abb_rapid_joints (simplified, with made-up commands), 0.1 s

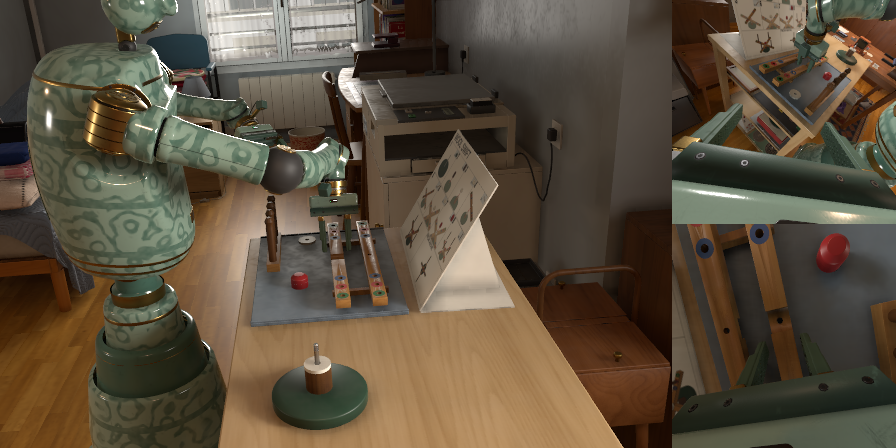R joints 75 6 -92 73 107 -123 27, 478 -63 828, -3 -34 -94, -100 8 0, 45. L joints -42 64 30 122 138 -53 126, 355 307 947, 41 -78 -47, -85 -51 11, 110. Torso joints 323. Base. Camera 320 -1533 1486, 10 92 -38, 99 -13 -6
T_ROB_R: MoveAbsJ [75.4,6.0,-91.6,72.8,107.3,-123.3,26.5], v10, fine, tool0;
T_ROB_R: g_MoveTo 44.8;
T_ROB_L: MoveAbsJ [-41.5,64.4,29.5,122.0,137.7,-53.5,126.2], v10, fine, tool0;
T_ROB_L: g_MoveTo 110.0;
Set_torso [323.3];
Set_base [0.0,0.0,0.0];

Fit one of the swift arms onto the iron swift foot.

T_ROB_R: MoveAbsJ [74.0,5.6,-91.6,71.4,105.0,-121.8,25.0], v100, fine, tool0;
Set_base [-0.1,0.0,0.0];
